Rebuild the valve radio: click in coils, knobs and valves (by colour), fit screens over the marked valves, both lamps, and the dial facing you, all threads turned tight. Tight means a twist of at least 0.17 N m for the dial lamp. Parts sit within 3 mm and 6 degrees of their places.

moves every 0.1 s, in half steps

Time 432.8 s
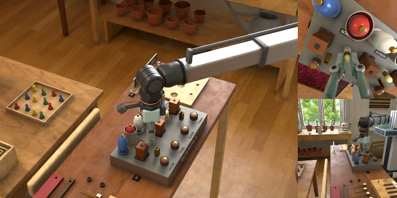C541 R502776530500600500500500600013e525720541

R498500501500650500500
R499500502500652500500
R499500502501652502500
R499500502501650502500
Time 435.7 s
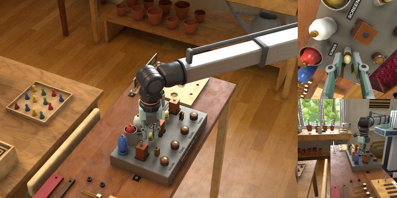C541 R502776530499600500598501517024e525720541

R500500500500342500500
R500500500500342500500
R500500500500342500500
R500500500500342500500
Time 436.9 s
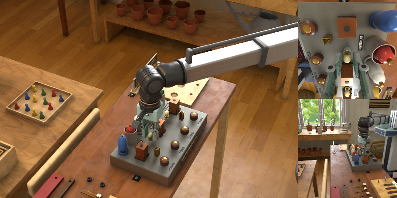C541 R502776530500600500405500532024e525720541

R500500500500342500500
R500500500500356500500
R500500500500380500500
R500500500500416500476
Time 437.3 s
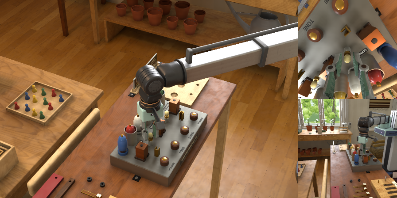C541 R502776530500600500410500457024e525720541

hold
R500500500500480500500
hold
hold
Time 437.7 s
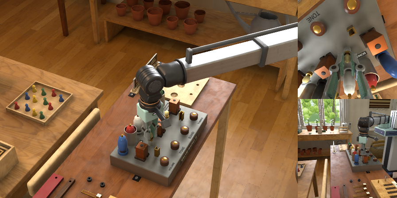C541 R502776530500600500417500445013e525720541

hold
R500500500500526500500
R500500500500574500500
R500500500500620500500
R500500500500648500500
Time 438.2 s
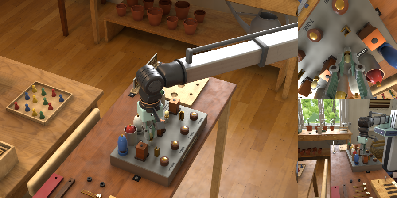C541 R502776530500600500404500472013e525720541

R500500500500658500500
R500500500500660500500
R500500500500660500500
R500500500500660500500
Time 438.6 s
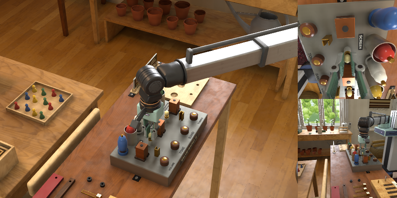C541 R502776530500600500417500556013e525720541

R500500500500660500500
R498500501500660500500
R498500501498662501500
R498500501498662501500
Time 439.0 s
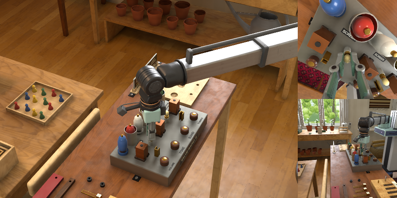C541 R502776530500600500492500600013e525721541

R498500501498662501500
R499500502500660500500
R499500502500660500500
R499500502500660500500
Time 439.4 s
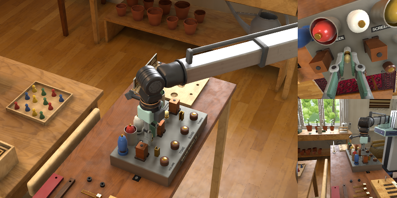C541 R502776530500600500573500569013e525721541

R499500502500652500500
R499500502500640500500
R499500502500620500500
R501500502500600500500
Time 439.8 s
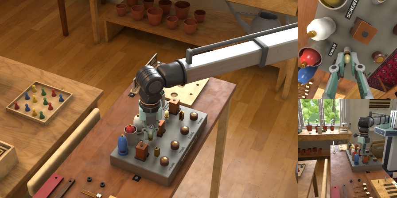C541 R502776530500600500600500496013e525721541

R501500502500580500500
R501500504500564500500
R501500502500548500500
hold
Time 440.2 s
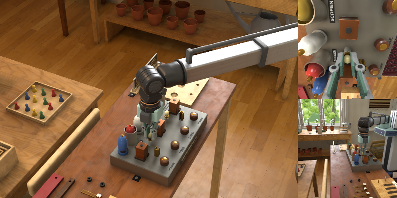C541 R502777530500600499591500458013e525721541

hold
hold
hold
R500500500500502500511
hold
